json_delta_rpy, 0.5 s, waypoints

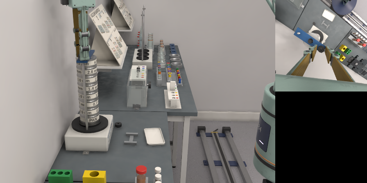R 837 29 399, 0 0 -100, -45 89 0, 40. Camera 594 1161 703, 3 -93 -37, -100 -4 0

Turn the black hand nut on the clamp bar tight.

{"arm": {"position": {"x": 0.0, "y": 0.0, "z": 0.1}, "rotation": {"roll": 0.0, "pitch": 0.0, "yaw": 48.4}}}
